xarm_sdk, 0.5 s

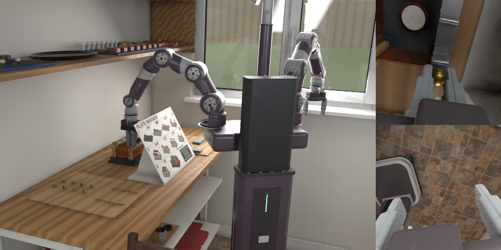R 303 -451 236, 0 0 -100, 0 -100 0, 94. L 236 556 113, 0 0 -100, -53 -85 0, 18. Base. Camera -1657 614 717, 95 -17 -26, -17 -98 2
right.set_servo_cartesian([303.3, -450.7, 235.6, -180.0, 0.1, 0.0])
right.set_gripper_position(850)
left.set_servo_cartesian([236.5, 555.5, 112.6, -179.8, 0.0, -32.2])
left.set_gripper_position(159)
base.move(0.0, 0.0, 0.0)

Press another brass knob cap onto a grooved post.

right.set_servo_cartesian([303.1, -451.3, 235.4, -179.9, 0.1, 0.0])
left.set_servo_cartesian([236.1, 555.3, 102.3, -179.7, 0.0, -32.2])
left.set_gripper_position(0)
